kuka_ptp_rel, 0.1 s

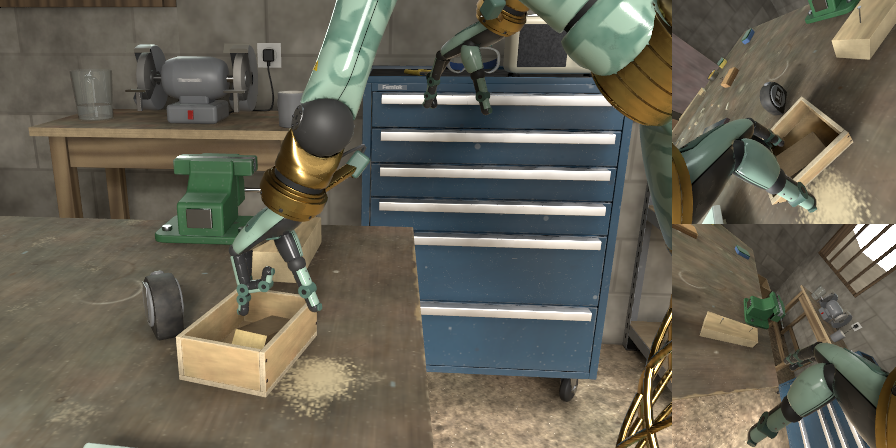R joints 139 3 60 98 99 60 -91, 413 20 250, 0 0 -100, 100 0 0, 81, tips 13 -10 103, 18 89 104, 3 90 105. L joints 134 20 -30 114 -52 13 53, 354 368 74, -17 -11 -98, -84 -50 21, 49, tips 12 3 105, 13 -81 106, 5 -37 62. Torso joints 629. Camera -152 709 352, 73 -61 -30, -64 -77 0

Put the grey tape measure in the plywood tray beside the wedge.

R: PTP_REL {A1 -0.06, A2 -0.03, A3 -0.01, A4 -0.11, A5 0.01, A6 0.00, A7 -0.08}
L: PTP_REL {A1 2.09, A2 -0.12, A3 0.54, A4 -1.06, A5 1.20, A6 -2.51, A7 1.59}
L: GRIP(48.2)
L: SET_thumb({thumb_x 0.1, thumb_y 4.5, thumb_z -0.3})
L: SET_index({index_x 0.0, index_y -4.2, index_z -0.2})
L: SET_middle({middle_x 0.0, middle_y 0.0, middle_z 1.5})
